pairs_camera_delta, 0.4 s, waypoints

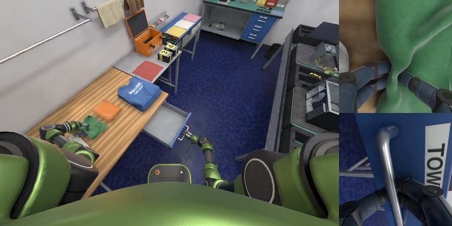R 125 177 1003, -71 -39 58, -23 -65 -72, 0, tips 0 -5 141, 12 -5 142, -12 -3 143. L -647 143 885, 9 38 92, 54 -79 28, 5, tips 0 10 141, 12 -12 144, -12 -13 144. Base. Head 0 60. Camera 1682, 0 -50 -87

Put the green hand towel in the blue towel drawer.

R: position x=+0 y=+0 z=-1 rotation rx=-0.2 ry=+0.2 rz=+0.0 thumb thumb_x=+0 thumb_y=+24 thumb_z=-16 index index_x=+0 index_y=-16 index_z=-11 middle middle_x=+0 middle_y=-17 middle_z=-12 | L: position x=+54 y=-111 z=-94 rotation rx=-0.2 ry=-0.4 rz=+0.2 grip=-5 thumb thumb_x=+0 thumb_y=-24 thumb_z=-14 index index_x=+0 index_y=+22 index_z=-10 middle middle_x=+0 middle_y=+22 middle_z=-10 | base forward=+0 left=+0 turn_left=+0.0
